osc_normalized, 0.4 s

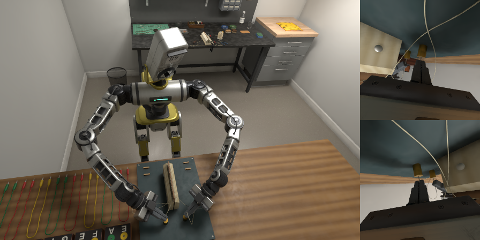R 637 -59 906, 42 70 -58, -86 51 0, 1. L 639 46 902, 40 -72 -56, 88 48 0, 0. Base. Camera 915 -106 1808, -67 19 -72, 20 98 7

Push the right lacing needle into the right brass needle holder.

[0.000, 0.000, 0.000, -0.006, 0.008, 0.000, 0.46, 0.000, 0.000, 0.000, -0.005, -0.005, 0.000, 0.45, 0.000, 0.000, 0.000]
